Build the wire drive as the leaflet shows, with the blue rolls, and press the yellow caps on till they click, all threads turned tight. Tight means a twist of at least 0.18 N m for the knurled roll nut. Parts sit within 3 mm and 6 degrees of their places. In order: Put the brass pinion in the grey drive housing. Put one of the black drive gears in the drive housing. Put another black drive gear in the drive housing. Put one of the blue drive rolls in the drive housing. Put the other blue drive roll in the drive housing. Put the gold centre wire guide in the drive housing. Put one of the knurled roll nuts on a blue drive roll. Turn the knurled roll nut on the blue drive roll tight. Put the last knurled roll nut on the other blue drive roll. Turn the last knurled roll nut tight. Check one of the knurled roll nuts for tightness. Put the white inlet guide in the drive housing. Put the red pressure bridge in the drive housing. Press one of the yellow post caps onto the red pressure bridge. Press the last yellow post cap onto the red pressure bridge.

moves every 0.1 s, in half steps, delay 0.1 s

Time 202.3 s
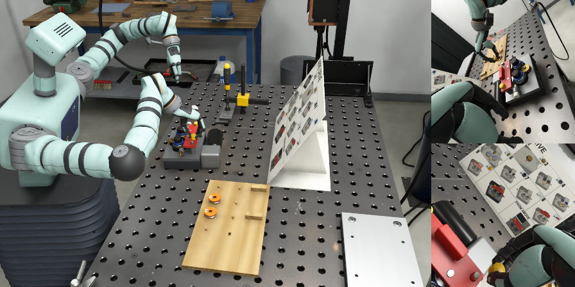C533 R471670523500600499600500501009t512529604i518551606m503551605e435642449 L453653596500600500464500593017t512482604i513439606m505464562e391630660

R494508506
R495504502
R496500501
hold
hold
hold
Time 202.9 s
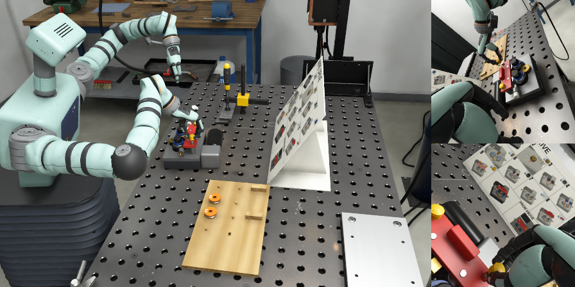C533 R470672524500600500600500501009t512529604i518551606m503551605e436643451 L453653596500600500464500593017t512482604i513439606m505464562e391630660

hold
R497498497
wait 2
R497500497506500500500
R495504496513500498500
R495508496
R497508497504500499500t501520492
R496506499
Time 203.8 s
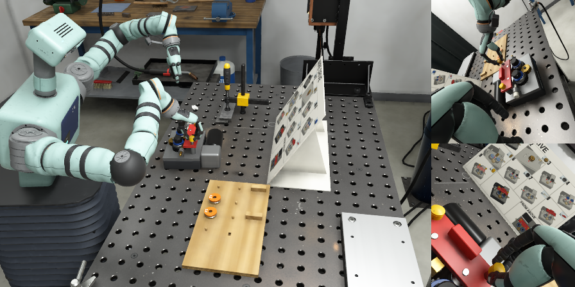C533 R469673524501600506600499501009t512529604i518551606m503551605e435646449 L453653596500600500464500593017t512482604i513439606m505464562e391630660

R496504499
R498504499
hold
hold
R497496497
